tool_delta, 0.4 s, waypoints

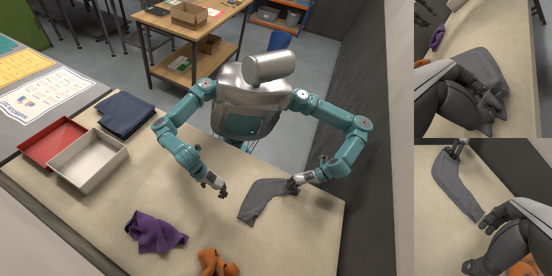R 77 752 321, 0 100 0, 92 0 -40, 60, tips 15 9 125, 21 84 126, 4 84 125. L 492 869 403, -2 100 0, 99 2 13, 13, tips 15 -33 123, 21 -60 124, 4 -63 124. Base. Camera 1684, 6 79 61, 100 -7 0

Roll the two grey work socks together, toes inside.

R500500500500500500501t500500500i500499500m500499500 L500495502500500500487t502478493i500512497m500506499 B500500500
